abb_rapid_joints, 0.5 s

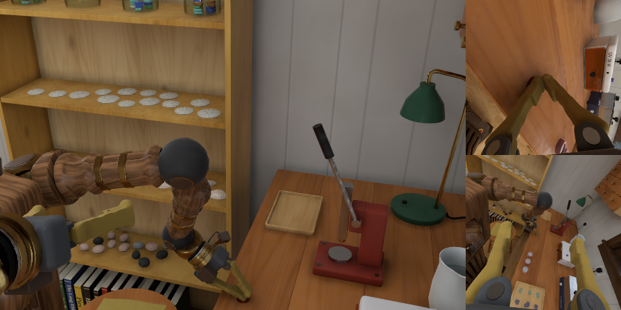R joints 144 52 69 108 -3 -48 115, 365 -62 1376, -3 95 -32, 98 9 18, 100. L joints 109 4 -31 124 151 -74 -67, 438 403 878, 77 1 -63, 63 0 77, 0. Torso joints 430. Camera 674 -478 1703, -26 85 -45, 96 29 0
T_ROB_R: MoveAbsJ [143.7,52.3,69.2,108.1,-2.5,-48.4,115.0], vmax, fine, tool0;
T_ROB_R: g_MoveTo 100.0;
T_ROB_L: MoveAbsJ [108.8,4.3,-31.0,124.3,151.3,-74.2,-66.7], vmax, fine, tool0;
T_ROB_L: g_MoveTo 0.0;
Set_torso [430.0];

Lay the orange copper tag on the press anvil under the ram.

T_ROB_R: MoveAbsJ [143.6,52.2,69.2,108.0,-2.5,-48.4,115.0], vmax, fine, tool0;
T_ROB_L: MoveAbsJ [103.7,7.7,-30.9,129.6,153.2,-88.1,-72.2], vmax, fine, tool0;
